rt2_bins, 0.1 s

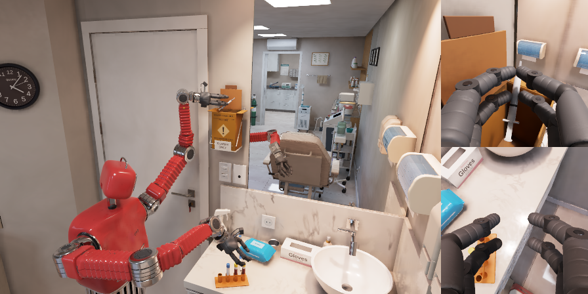R 600 170 257, 55 39 -74, 48 -87 -10, 34, tips 18 -25 147, 18 25 147, -18 25 146, -18 -25 147. L 321 621 879, 84 53 -10, 53 -85 0, 0, tips 19 9 146, 18 -6 146, -18 -11 146, -18 13 147. Camera 914 -880 1099, -37 88 -29, 92 38 1

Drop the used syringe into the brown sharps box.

0 128 128 128 128 128 128 186 128 128 128 128 128 128 128 128 128 128 128 128 128 128 128 128 128 128 206 128 130 128 128 126 128 128 125 129 128 130 128
